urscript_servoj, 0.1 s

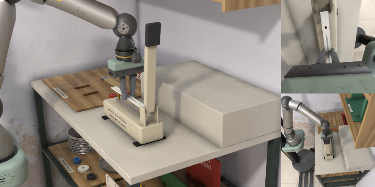R joints -11 15 -39 105 10 64 58, 462 -167 111, 0 0 -100, -100 -1 0, 19. Torso joints 391. Base. Camera -122 -1436 645, 41 84 -36, 89 -46 -4
servoj([-0.1999, 0.2602, -0.6774, 1.8345, 0.1812, 1.1098, 1.0140])
rq_move(212)
set_torso([0.391])
set_base([0.000, 0.000, 0.0000])

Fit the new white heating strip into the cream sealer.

servoj([-0.1978, 0.2668, -0.6745, 1.8432, 0.1863, 1.0955, 1.0109])
rq_move(234)
